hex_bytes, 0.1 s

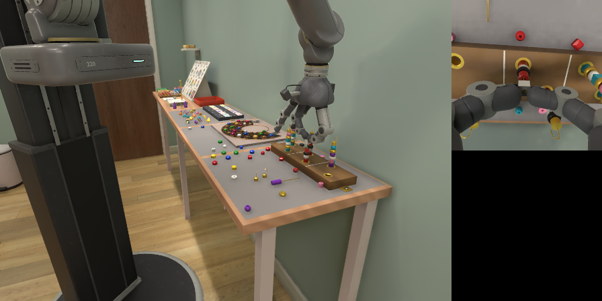R 228 243 697, -1 100 6, -37 -6 93, 5, tips 0 -18 158, 30 111 168, 0 11 160, -30 111 168. Base. Camera 1138, -1 36 93, 100 3 0

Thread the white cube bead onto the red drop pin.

7FF80383A800800800FFF800800800800800800800800800800800800800800800
